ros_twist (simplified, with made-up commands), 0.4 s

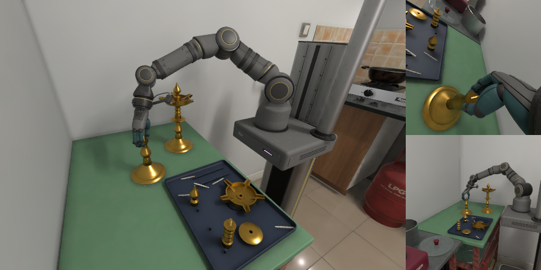R 570 -81 137, -6 -10 -99, 63 77 -12, 17, tips 13 22 104, 17 52 105, 3 51 105. Base. Camera 664 483 467, -44 -76 -48, -88 48 4

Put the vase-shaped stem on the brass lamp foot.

twist: {linear: {x: 0.000, y: 0.000, z: -0.001}, angular: {x: 0.00, y: -0.02, z: -0.24}}
gripper: {position: 0.002}
thumb: {thumb_x: -0.002, thumb_y: -0.003, thumb_z: 0.002}
index: {index_x: 0.000, index_y: 0.000, index_z: 0.000}
middle: {middle_x: 0.000, middle_y: 0.000, middle_z: 0.000}
cmd_vel: {linear: {x: 0.000, y: 0.000}, angular: {z: 0.000}}
